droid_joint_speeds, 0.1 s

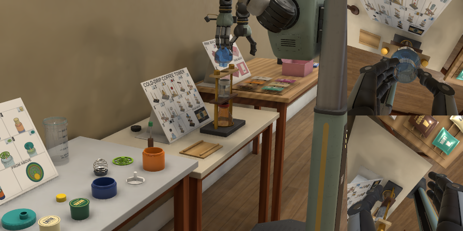R joints 134 65 -135 114 -79 14 -84, 450 -398 330, -1 0 -100, -79 -62 0, 100, tips 0 -59 145, 23 58 147, 0 58 147, -23 57 147. L joints 128 -3 -105 101 -67 34 -63, 414 -88 412, 0 2 -100, 21 -98 -2, 46, tips 0 32 145, 23 -22 146, 0 -31 147, -23 -21 146. Torso joints 791. Base. Camera -485 1948 732, 48 -83 -29, -87 -50 -1

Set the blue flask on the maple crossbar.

[0.01, 0.02, 0.00, 0.00, 0.00, 0.00, -0.01, 0.20, 0.000, 0.000, 0.000, 0.000, 0.000, 0.000, 0.000, 0.000, 0.000, 0.000, 0.000, 0.000, -0.04, -0.04, -0.02, -0.01, 0.02, -0.05, 0.03, 0.76, 0.000, 0.000, 0.000, 0.000, 0.000, 0.000, 0.000, 0.000, 0.000, 0.000, 0.000, 0.000, 0.000, 0.000, 0.000, 0.00]
